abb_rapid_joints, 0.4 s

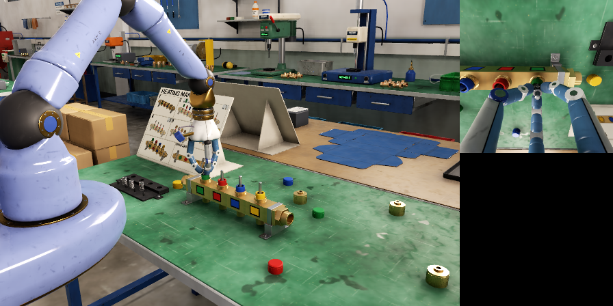R joints -19 42 -14 97 13 43 -61, 545 74 110, 0 -1 -100, 51 86 -1, 13, tips 0 -13 146, 15 8 146, -11 7 146. Torso joints 590. Base. Camera -203 -758 506, 68 67 -30, 69 -72 -3
MoveAbsJ [-18.8,42.1,-13.6,97.0,12.8,42.7,-60.5], vmax, fine, tool0;
g_MoveTo 12.7;
Set_thumb [0.0,-13.5,146.1];
Set_index [15.1,8.0,146.2];
Set_middle [-10.6,6.7,146.4];
Set_torso [589.8];
Set_base [0.0,0.0,0.0];

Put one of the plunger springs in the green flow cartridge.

MoveAbsJ [-19.5,38.8,-13.7,96.9,11.3,46.0,-60.9], vmax, fine, tool0;
g_MoveTo 23.8;
Set_thumb [0.0,-20.0,146.1];
Set_index [19.8,11.2,146.3];
Set_middle [-16.8,10.3,146.4];
Set_base [-0.1,0.1,0.0];
